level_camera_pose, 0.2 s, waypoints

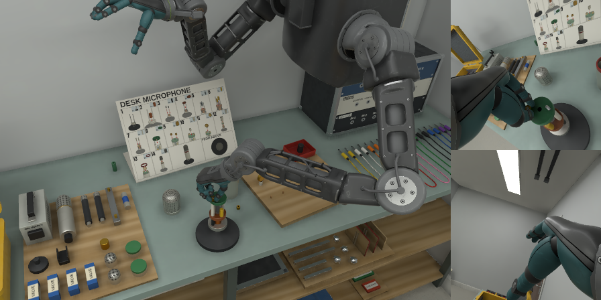R -251 380 926, -57 57 -59, -59 -79 -19, 96, tips 15 -12 123, 21 106 124, 4 106 125, -13 107 122. L -21 826 827, 0 100 -1, 92 -1 -40, 2, tips 15 -36 123, 24 -54 126, 6 -53 124, -10 -42 57. Base. Camera 1009, 1 62 78, 100 -2 0
R437595481443557441441421481096t500500500i500500500m500500500r500500500 L495706457500600499592499460002t500500500i500500500m500500500r500500500 B500500500

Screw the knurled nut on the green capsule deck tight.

R437595482 L495706457500600500567500426000t501492497i498509497m500502499r500499499
